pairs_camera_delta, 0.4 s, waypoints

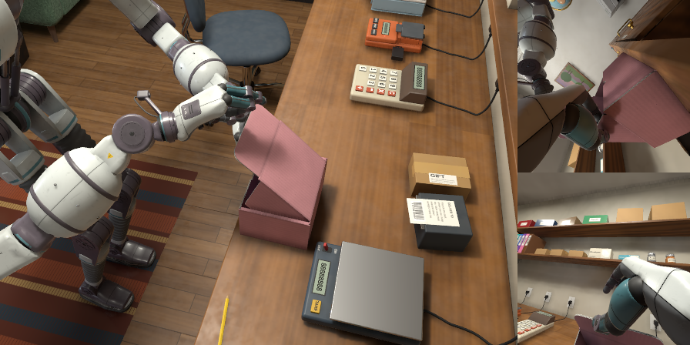R -22 -140 1045, 75 2 66, 61 -41 -68, 33, tips 22 21 153, 22 95 155, 8 54 93. L 51 -86 1198, 85 17 -50, 50 -57 65, 0, tips 19 -48 153, 25 -66 154, 9 -56 79. Base. Camera 1743, 0 -66 -75

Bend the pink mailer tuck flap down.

R: position x=-4 y=+17 z=+18 rotation rx=-2.0 ry=+7.6 rz=-8.6 grip=-7 thumb thumb_x=+0 thumb_y=+5 thumb_z=+0 index index_x=+0 index_y=-6 index_z=+0 middle middle_x=+1 middle_y=+0 middle_z=+0 | L: position x=+0 y=+0 z=+0 rotation rx=+0.0 ry=+0.0 rz=+0.0 thumb thumb_x=+2 thumb_y=-8 thumb_z=-3 index index_x=+2 index_y=+8 index_z=-3 middle middle_x=+0 middle_y=+0 middle_z=+1 | base forward=+0 left=+0 turn_left=+0.0
